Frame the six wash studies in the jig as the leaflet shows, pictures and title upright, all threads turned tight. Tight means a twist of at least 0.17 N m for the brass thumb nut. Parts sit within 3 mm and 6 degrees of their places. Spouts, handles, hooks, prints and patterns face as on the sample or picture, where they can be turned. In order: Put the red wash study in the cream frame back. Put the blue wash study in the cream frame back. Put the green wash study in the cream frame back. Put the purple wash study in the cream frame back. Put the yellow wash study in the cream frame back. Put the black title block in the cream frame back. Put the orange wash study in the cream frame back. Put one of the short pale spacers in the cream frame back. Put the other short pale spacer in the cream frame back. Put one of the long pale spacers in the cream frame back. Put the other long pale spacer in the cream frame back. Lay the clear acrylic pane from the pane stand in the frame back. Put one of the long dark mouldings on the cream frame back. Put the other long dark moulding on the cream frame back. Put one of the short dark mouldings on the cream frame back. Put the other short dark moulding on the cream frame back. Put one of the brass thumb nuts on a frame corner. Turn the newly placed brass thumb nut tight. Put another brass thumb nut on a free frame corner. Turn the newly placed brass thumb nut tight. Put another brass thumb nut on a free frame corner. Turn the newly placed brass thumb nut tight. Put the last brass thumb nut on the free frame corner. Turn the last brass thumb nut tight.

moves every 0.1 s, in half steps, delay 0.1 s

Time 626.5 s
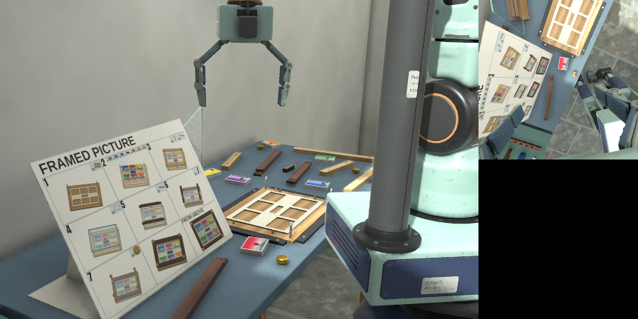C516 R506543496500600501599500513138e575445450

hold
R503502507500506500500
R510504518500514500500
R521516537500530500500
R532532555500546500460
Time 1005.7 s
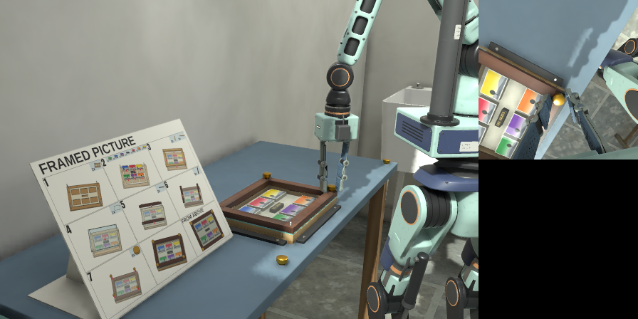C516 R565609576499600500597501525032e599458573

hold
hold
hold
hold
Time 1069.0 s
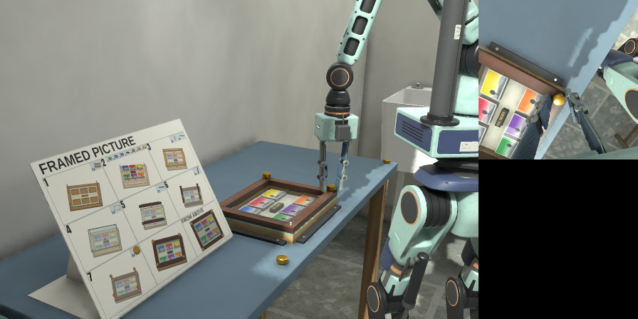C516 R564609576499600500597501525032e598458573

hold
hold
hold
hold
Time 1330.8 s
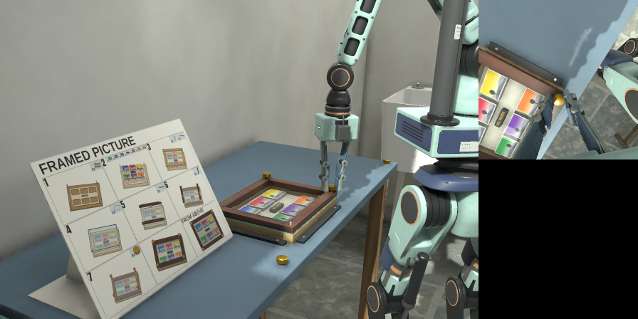C516 R565609576499600500597501525023e598458573

hold
hold
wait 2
R500500500500500500510
hold
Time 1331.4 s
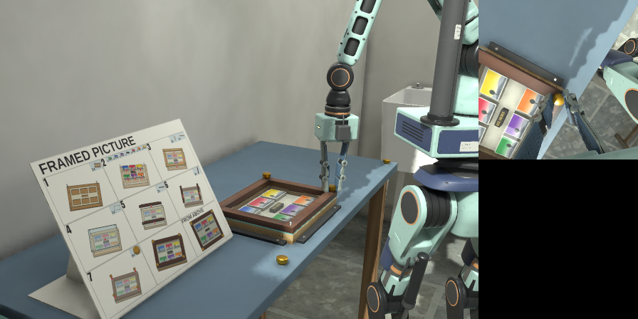C516 R565609576499600500597501525022e598458573

hold
hold
R500502500500500500479
hold
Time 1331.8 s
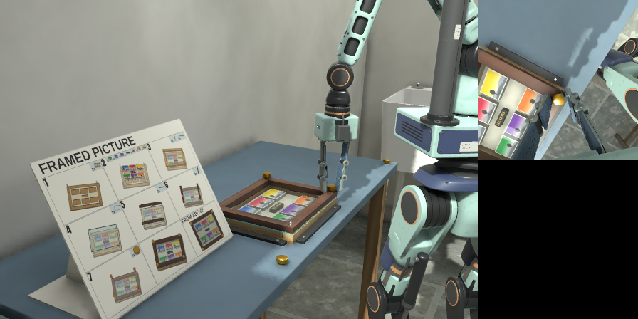C516 R564609576499600500597501525032e598458573

hold
hold
hold
hold
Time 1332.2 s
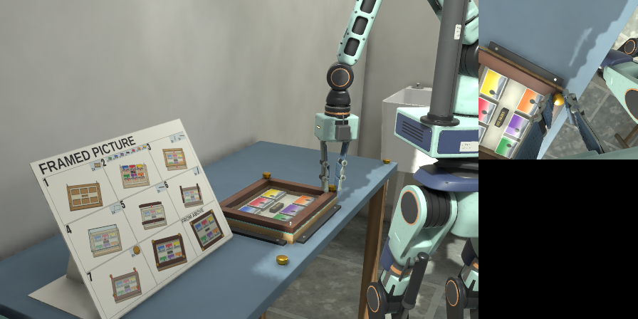C516 R565609576499600500597501525022e598458573

hold
hold
R500500500500500500510
hold
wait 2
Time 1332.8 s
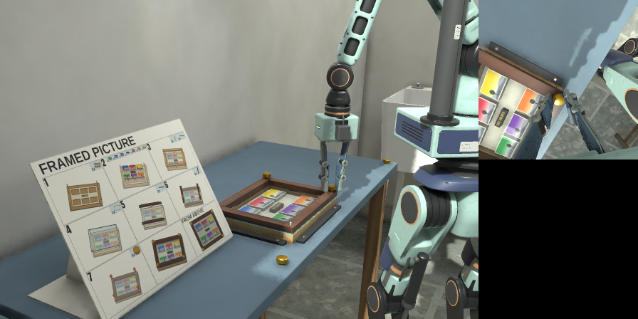C516 R564609576499600500597501525032e598458573

R500502500500500500479
hold
hold
hold
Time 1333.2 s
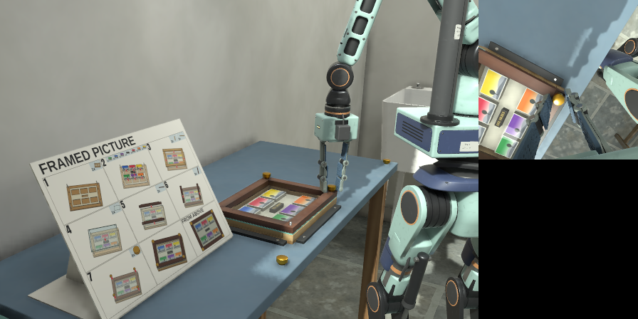C516 R565609576499600500597501525023e598458573

R500500500
hold
hold
hold
R500500500500500500510
